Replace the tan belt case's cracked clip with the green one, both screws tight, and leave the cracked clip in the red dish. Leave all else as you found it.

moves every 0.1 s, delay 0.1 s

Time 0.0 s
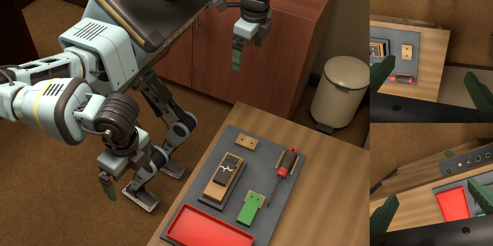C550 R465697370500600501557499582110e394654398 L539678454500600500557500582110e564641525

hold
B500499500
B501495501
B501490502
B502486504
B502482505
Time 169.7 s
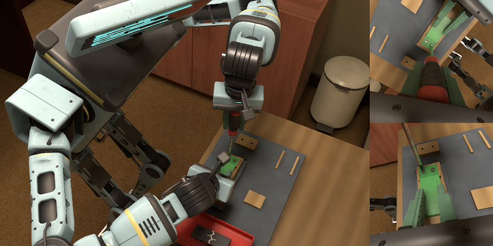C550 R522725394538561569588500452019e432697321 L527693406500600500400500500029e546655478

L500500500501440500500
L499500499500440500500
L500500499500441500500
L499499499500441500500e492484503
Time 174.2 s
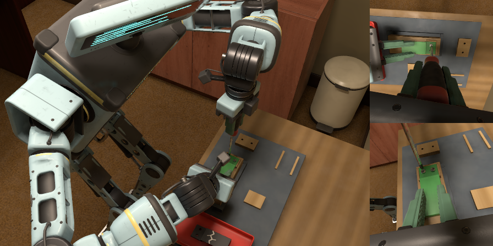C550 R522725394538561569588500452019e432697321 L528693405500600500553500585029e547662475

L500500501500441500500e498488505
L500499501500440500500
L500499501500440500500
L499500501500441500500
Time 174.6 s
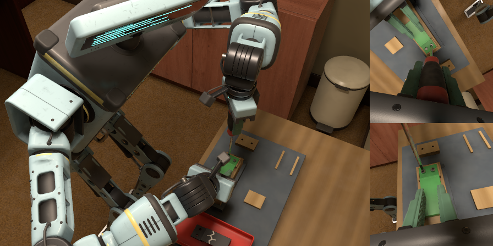C550 R522725394538561569588500452019e432697321 L528693405500600500467500594029e547657477

L499500501500441500500
L499499500500441500500e495486503
L499499500500441500500
L499500500500440500500
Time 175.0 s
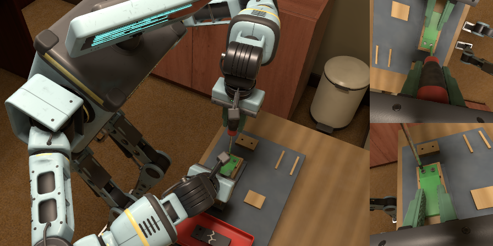C550 R522725394538561569588500452019e432697321 L527693406500600500406500533029e545652479

L499500500500440500500
L500499499501441500500
L500499499501441500500e491483502
L499500499500440499500
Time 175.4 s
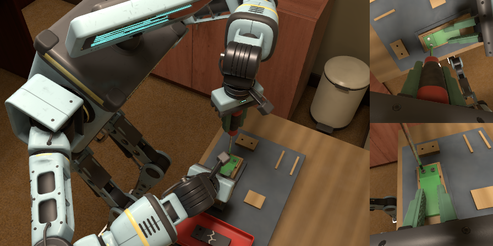C550 R522725394538561569588500452019e432697321 L527693406500600500415500447029e543647480

L499500499500440499500
L500500499500440500500
L500499498500441500500
L500499499500458500500
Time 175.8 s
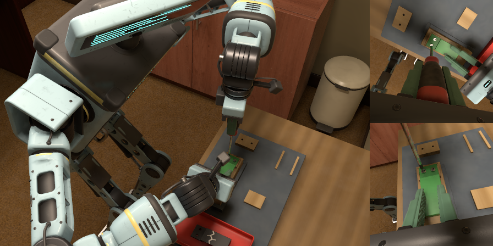C550 R522725394538561569588500452019e432697321 L526693405500600500489500401029e539640481

L500500500500483500500
L501500500500497500500
hold
L500500500500500500500
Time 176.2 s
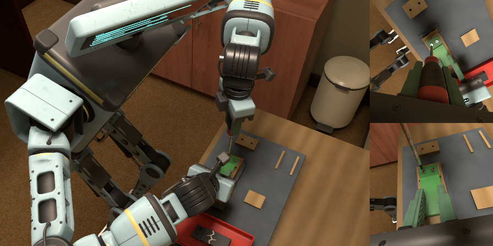C550 R522725394538561569588500452019e432697321 L526692405500600500526500403029e537638481

L500504500
L501510500e507510499
L501509500500511500500e510515498
L501505500500528500500e508513498
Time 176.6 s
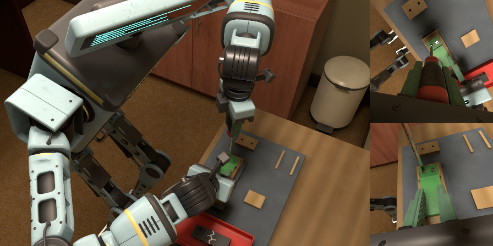C550 R522725394538561569588500452019e432697321 L526694405500600500526500403029e538640481

L501504500500543500500
L501504501500554500500
L501504501500559500500
L502504501500560501500
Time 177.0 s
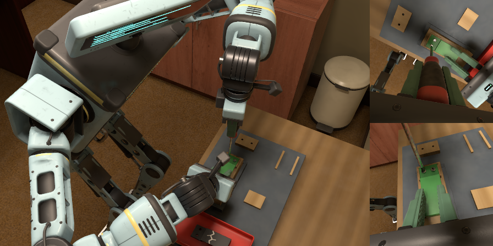C550 R522725394538561569588500452019e432697321 L526695405500600500468500405029e542645480

L502504500500558500500e506511499
L501504500500554500500e503506499
L501504500500554500500e503507498
L502504500500557500500
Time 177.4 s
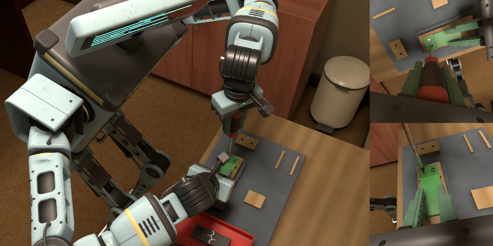C550 R522725394538561569588500452019e432697321 L527695406500600500408500462029e544650480

L502504500500559500500
L502504499500560500500
L501504499500561500500
L501504499500561500500
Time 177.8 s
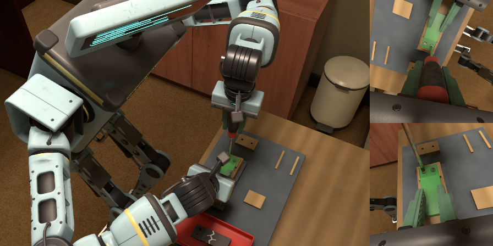C550 R522725394538561569588500452019e432697321 L527695406500600500411500545029e546655479

L501504499500560500500e503511497
L501504499500560500500e502509497
L501504499500560500500e502510496
L500504498500560500500e502511496
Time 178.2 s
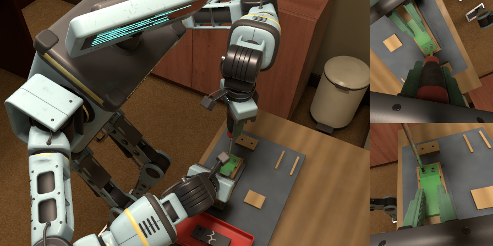C550 R522725394538561569588500452019e432697321 L527695405500600500469500595029e547659477

L500504498501561500500
L500504499500561500500
L500504499500560501500
L500504499500560500500
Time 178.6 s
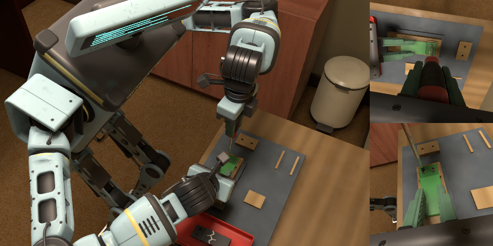C550 R522725394538561569588500452019e432697321 L527695405500600500565500576029e548663475

L500501499500549500500
L500496500500526500500
L500493500500500500500
L500495500500478500500
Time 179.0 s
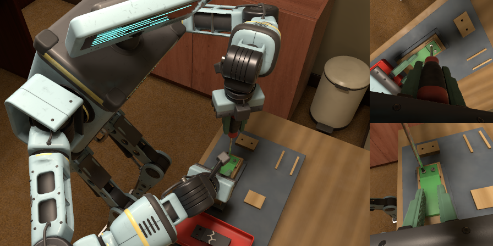C550 R522725394538561569588500452019e432697321 L527694405500600500598500521029e548666474

L500499500501462500500
L501500500501450500500
L501499500500443500500
L501499501500441500500
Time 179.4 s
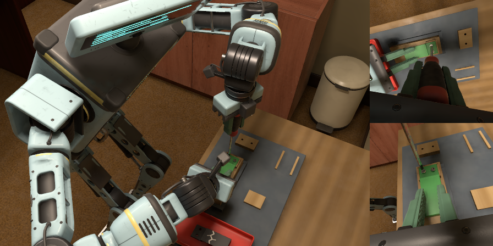C550 R522725394538561569588500452019e432697321 L527693405500600501575500566029e548664474

L500499501500441500500
L500500500500441500500
L500500501500441500500
L500499501500440500500
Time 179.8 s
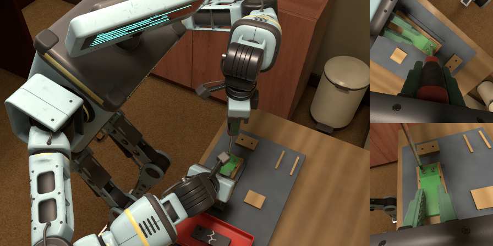C550 R522725394538561569588500452019e432697321 L527693405500600500496500600029e547661476

L500500501500440500500
L500500500500440500500
L499500500500441500500
L499499500500441500500e496486504
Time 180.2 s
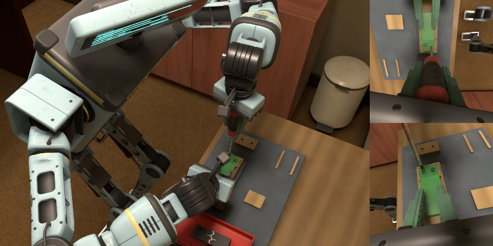C550 R522725394538561569588500452019e432697321 L527693405500600500419500558029e547657478

L499499500500440500500
L500500500501440500500
L500500500501441500500
L499499499500441500500
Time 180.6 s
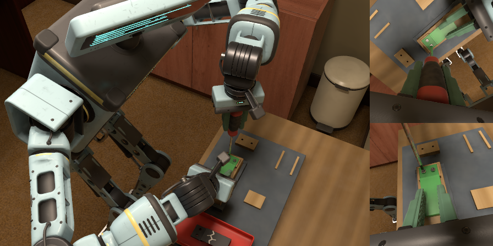C550 R522725394538561569588500452019e432697321 L527693405500600500404500473029e545652479

L499500499500440499500e492484503
L499500499500440500500
L499499499500441500500
L500499499501441500500
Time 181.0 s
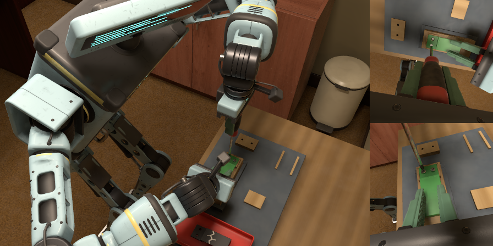C550 R522725394538561569588500452019e432697321 L527693405500600500461500408029e542646480

L501500499501452500500
L501500500500475500500
L500500500500493500500
hold
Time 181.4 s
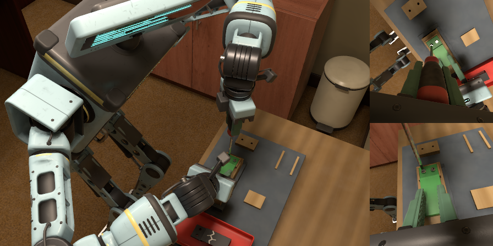C550 R522725394538561569588500452019e432697321 L527693405500600500524500403029e540642481

L500500500500500500500
hold
L501502500
L501508500
L500510500500507500500
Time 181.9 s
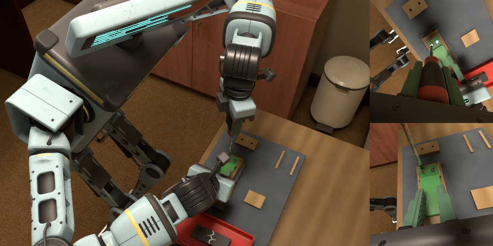C550 R522725394538561569588500452019e432697321 L527693405500600500526500404029e540642481

L500506500500523500500
L501504501500539500500e506509500
L501504501500551500500e507511500
L501504501500557500500e508514499
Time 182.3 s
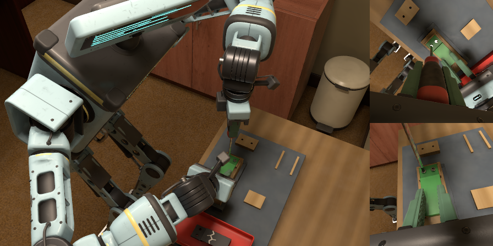C550 R522725394538561569588500452019e432697321 L527695405500600500495500400029e541644480

L501504500500560500500e508516497
L501504500500560500500e507515497
L501504500500560500500e507516497
L502504500500561500500e507516498
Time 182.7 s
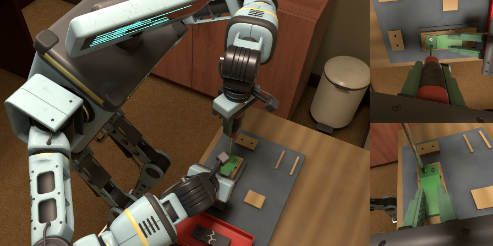C550 R522725394538561569588500452019e432697321 L527695405500600500420500439029e544650480

L502504500500561501500e506514499
L502504500500560500500
L501504499500560500500
L501504499500560500500
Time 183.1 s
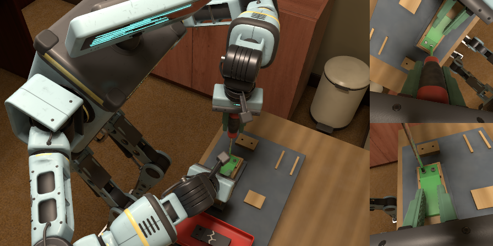C550 R522725394538561569588500452019e432697321 L527695406500600500403500525029e547655479

L501504499500560500500
L501504499500560500500
L500504499500561500500e502510497
L500504499500561500500e501507496
